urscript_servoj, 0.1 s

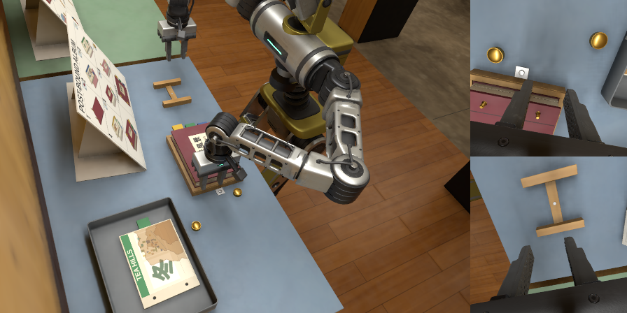R joints 112 69 -102 135 -79 91 -21, 308 -239 141, 0 0 -100, 100 -6 0, 39. L joints 89 56 -90 112 90 -90 -38, 410 232 89, 0 -1 -100, 100 -6 0, 39. Torso joints 387. Base. Camera 759 708 906, -42 -49 -76, -86 49 16
servoj([1.9483, 1.1992, -1.7802, 2.3480, -1.3720, 1.5797, -0.3729]) # right
rq_move(164) # right
servoj([1.5594, 0.9859, -1.5669, 1.9587, 1.5641, -1.5630, -0.6571]) # left
rq_move(164) # left
set_torso([0.387])
set_base([0.000, 0.000, 0.0000])

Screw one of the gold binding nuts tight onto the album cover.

servoj([1.9469, 1.1989, -1.7815, 2.3485, -1.3747, 1.5786, -0.3724]) # right
servoj([1.5631, 1.0044, -1.5739, 1.9549, 1.5622, -1.5619, -0.6791]) # left
